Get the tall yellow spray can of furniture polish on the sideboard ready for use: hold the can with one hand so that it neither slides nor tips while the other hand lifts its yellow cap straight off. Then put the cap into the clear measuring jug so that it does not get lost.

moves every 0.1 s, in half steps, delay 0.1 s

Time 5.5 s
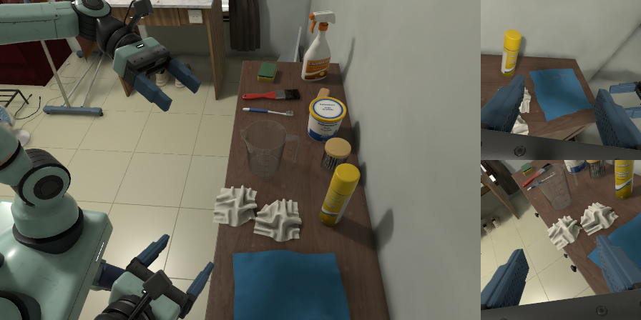C551 R477627302534550580585520452080e390564238 L475592363573542446451478416080e370558349

R604568573483512510500 L629550514511508519500
R606566571486516504500 L629548512514506516500
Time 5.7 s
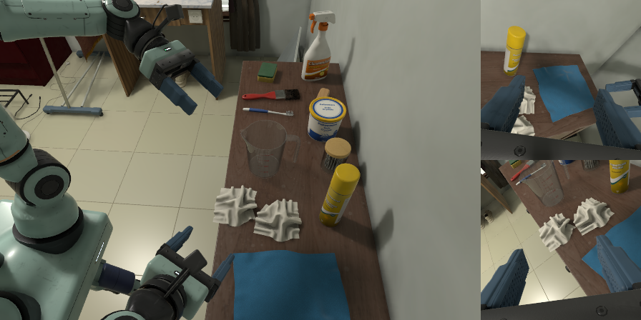C551 R486632308533556576583520448080e400567239 L486596364569547445450477417080e379557357

R610566568489518495500 L628548510516504514500
R611564566494522489500 L628546508518502512500
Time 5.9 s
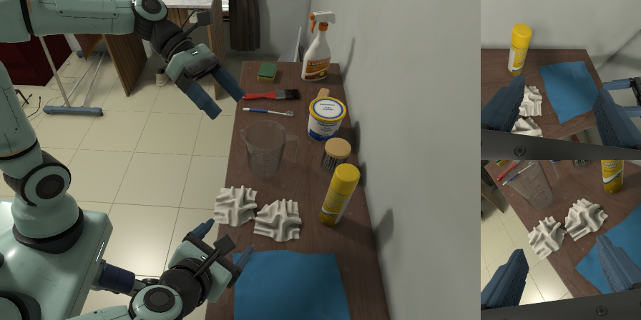C551 R495638314536559572581520444080e410570242 L497600365565553446449477417080e388558365

R613564566498526482500 L630546509520500512500
R613564566501528476500 L630544509521498509500
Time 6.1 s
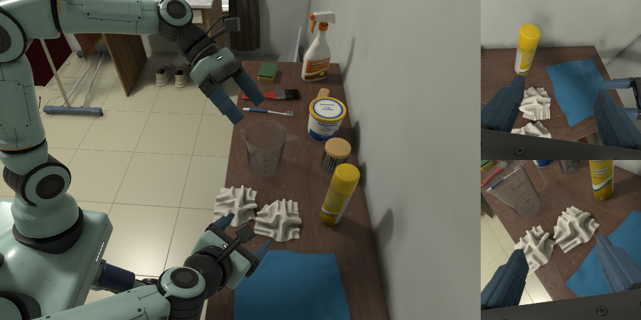C551 R504643319542559569578516439080e419574246 L507605366562558448449480416080e396561374

R611570564504530471500 L632546507523496507500
R611574560506532469500 L631548501525494505500
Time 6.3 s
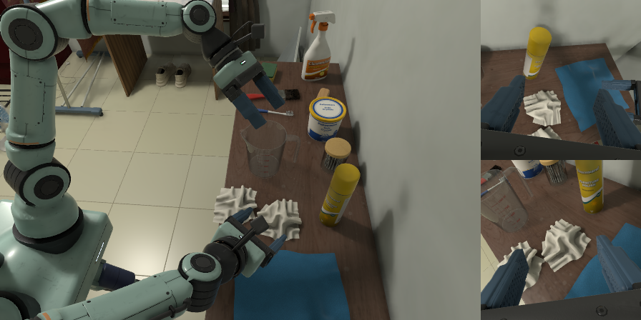C551 R513649326551556566574511434080e427580249 L518608367560563452450483415080e405567384

R608572553510532468500 L626554490525494505500
R607564547512532468500e594690492 L614558475525494503500
